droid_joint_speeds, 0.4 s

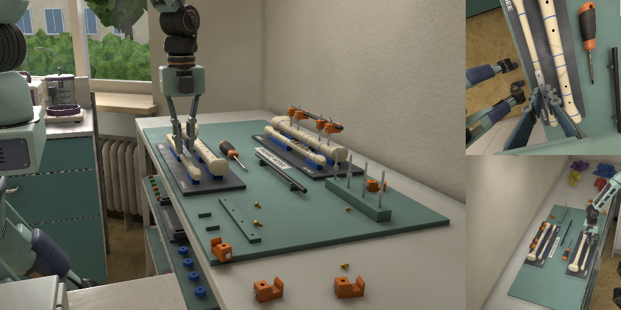R joints 28 26 38 127 -28 35 -58, 407 34 87, 0 0 -100, 100 -4 0, 12. Torso joints 349. Base. Camera 190 -914 357, 32 90 -29, 94 -34 0

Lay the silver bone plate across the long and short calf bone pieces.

[-0.03, 0.03, -0.03, 0.00, -0.04, -0.03, 0.03, 0.94, 0.000, 0.000, 0.000, 0.000]
